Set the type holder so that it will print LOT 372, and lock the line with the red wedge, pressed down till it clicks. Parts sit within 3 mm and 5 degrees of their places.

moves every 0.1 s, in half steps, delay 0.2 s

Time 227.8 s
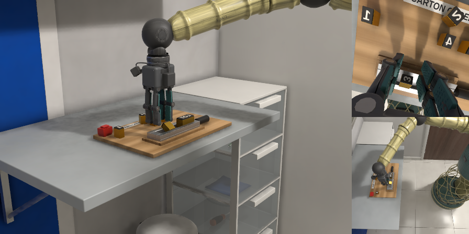C516 R488582538499600501565500576037e601494565

R499502498
R499500498500500500463
hold
hold
hold
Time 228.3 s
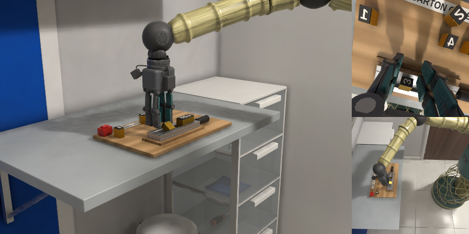C516 R488583538499600501565500576034e601494565

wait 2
R502496499
R502490499
R500482500
R499478498500498500500
R499478498503494505500
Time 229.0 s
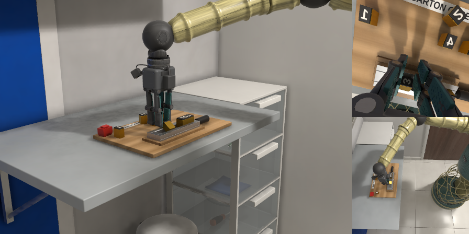C516 R488582538499600501565500576023e601494565

R501478496509488512500
R501474496517478524500
R502472493521468534500
R505474495523462541500
R509482494522458546500e559460544
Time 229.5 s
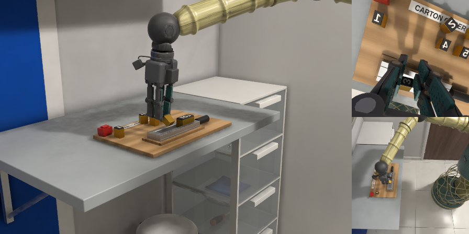C516 R488577537489599508557500582023e605487567

R513488494517454547500
R516494498512454546500
R516494500507454542500
R518496499504454538500
R519498501499454533500
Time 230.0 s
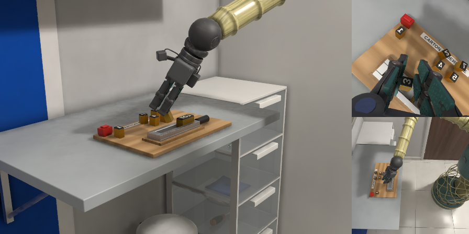C516 R491572536445582512520500598023e620478579

R519498503497454528500
R518500506496454524500
R516502504494456518500
R511502501495460512500
R505498503498466509500
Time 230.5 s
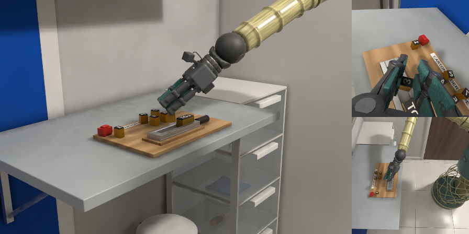C516 R496572535424563482477500597023e637485593

R505494505500470506500e446388407
R508496506499464502500
R510504506500458500500
R507508504500460500500
R506508498500466500500
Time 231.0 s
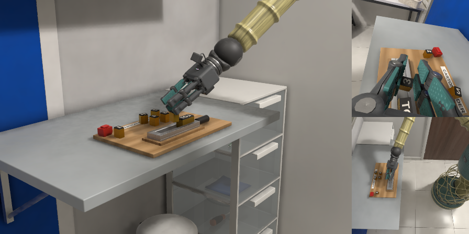C516 R499572536430555454445500583023e627460575

R504506499502476499500
R502502499502486499500
hold
R499500498
hold
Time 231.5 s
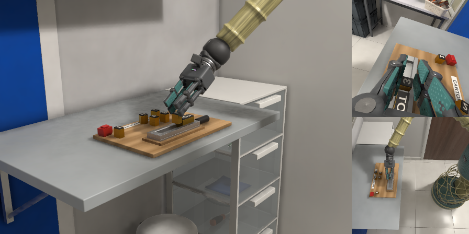C516 R501573537446556437424500565023e619459566

hold
R501508502498500499500
R499518504
R499522504498500499500
R501518504
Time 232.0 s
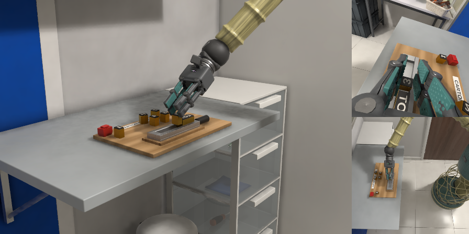C516 R501575537447556437424501565023e618459566

R503510503
R505504503
R502502501
hold
hold
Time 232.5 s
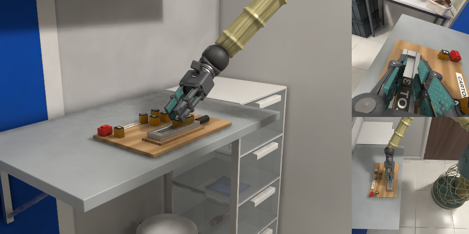C516 R501578538447555436424502565023e617463568

R500502500502500499510
hold
R500500500500500500500
hold
hold
R501488498
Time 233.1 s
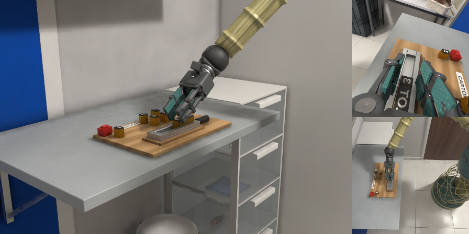C516 R501579538447556436424502565033e617463568

R500478500500498500500
R499472502500494500500
R496472507500492500504
R486480526501492502500
R476488552501492502500
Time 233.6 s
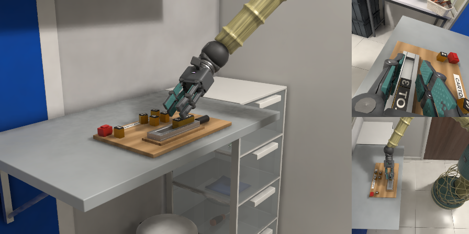C516 R501575539448556435423501563033e618460567

R466496573498492501500
R455500588498492501500
R453506595501492502500
R454508593501492502500
R460510583501494502500
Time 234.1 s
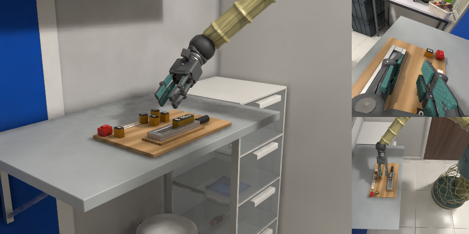C516 R494571554453555431418501557037e613468566

R467512569501494502500
R476510544
R487508522
R496502507499500502500
hold
